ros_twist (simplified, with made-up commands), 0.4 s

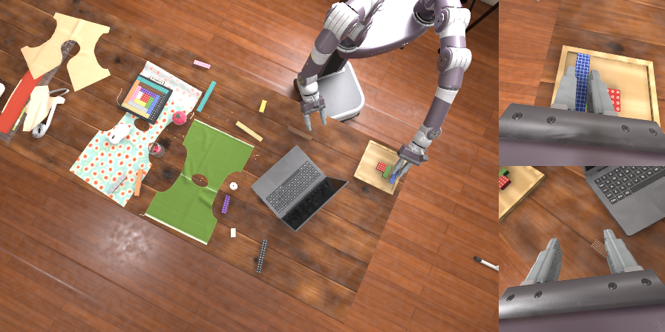R 365 -428 959, 77 4 -64, 5 -100 -1, 62. L 685 -147 915, 56 -56 -61, -71 -70 0, 20. Base. Camera 629 -826 2226, -14 4 -99, 32 95 -1

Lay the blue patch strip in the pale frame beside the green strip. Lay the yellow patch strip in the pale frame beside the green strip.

right_twist: {linear: {x: -0.182, y: -0.157, z: -0.010}, angular: {x: -0.01, y: -0.02, z: -0.63}}
right_gripper: {position: 0.062}
left_twist: {linear: {x: 0.000, y: 0.000, z: 0.000}, angular: {x: 0.00, y: 0.00, z: 0.00}}
left_gripper: {position: 0.000}
cmd_vel: {linear: {x: 0.000, y: 0.000}, angular: {z: 0.000}}
